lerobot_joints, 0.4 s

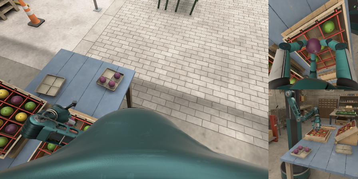R joints -73 15 112 -36 -103 -133, 253 350 137, 0 0 -100, -99 -17 0, 44, tips 0 -29 152, 27 16 152, -26 15 152. Torso joints 773. Base. Camera 93 -1 799, 47 -1 -88, -1 -100 0
{"j1.pos": -72.9, "j2.pos": 15.4, "j3.pos": 111.7, "j4.pos": -36.2, "j5.pos": -103.3, "j6.pos": -133.1, "grip.pos": 30, "thumb_x.pos": 0.0, "thumb_y.pos": -29.3, "thumb_z.pos": 151.9, "index_x.pos": 27.0, "index_y.pos": 15.6, "index_z.pos": 151.8, "middle_x.pos": -26.1, "middle_y.pos": 15.1, "middle_z.pos": 151.7, "t1.pos": 773.1, "forward.pos": 0.0, "left.pos": 0.0, "turn_left.pos": 0.0}

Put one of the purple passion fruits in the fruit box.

{"j1.pos": -73.2, "j2.pos": 15.5, "j3.pos": 111.5, "j4.pos": -36.3, "j5.pos": -103.4, "j6.pos": -133.0, "grip.pos": 20, "thumb_x.pos": 0.0, "thumb_y.pos": -14.5, "thumb_z.pos": 146.4, "index_x.pos": 7.6, "index_y.pos": 4.5, "index_z.pos": 143.2, "middle_x.pos": -7.4, "middle_y.pos": 3.8, "middle_z.pos": 143.3, "t1.pos": 773.1, "forward.pos": -7.1, "left.pos": 0.1, "turn_left.pos": -1.4}
